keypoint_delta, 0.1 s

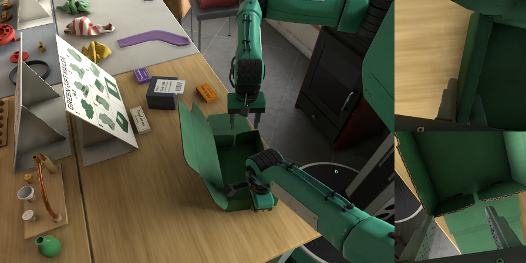R 132 690 599, 3 100 -5, -100 3 2, 65. L 144 775 360, 0 100 0, -13 0 99, 9. Base. Camera 798, -2 77 64, 100 3 0

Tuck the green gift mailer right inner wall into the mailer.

R536500540503488444512503491 L500500496499499502498501511 B500500500
